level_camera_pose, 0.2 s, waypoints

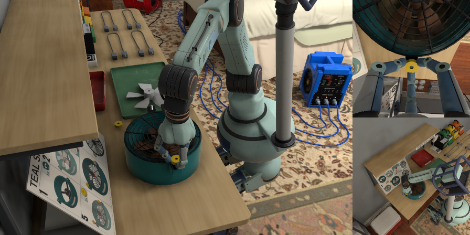R 7 649 633, -1 100 0, 99 1 -14, 24, tips 0 -20 146, 17 11 146, -17 9 146. Base. Camera 772, 1 62 78, 100 -1 0
R502662408499600500599501486024t500500500i500500500m500500500 B500500500

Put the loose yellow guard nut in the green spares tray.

R502662408499600500594501535009t500508497i491493495m512497495
